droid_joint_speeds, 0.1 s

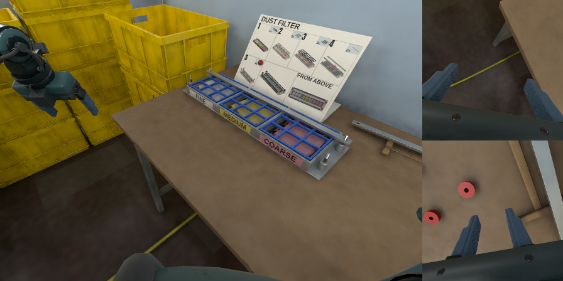R joints 76 117 -91 57 -77 82 -74, 58 -783 87, 0 0 -100, 24 -97 0, 39. L joints 95 30 -92 64 -92 73 20, 654 194 144, 32 -10 -94, -27 -96 1, 100. Torso joints 268. Base. Head -17 43. Camera 108 -24 462, 70 -22 -68, -29 -96 0

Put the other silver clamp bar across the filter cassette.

[-0.01, 0.04, 0.02, 0.05, -0.01, 0.00, 0.01, 0.65, 0.01, 0.03, 0.00, 0.04, 0.00, 0.00, 0.01, 0.09, 0.000, -0.023, -0.026, 0.12, 0.00, 0.00]
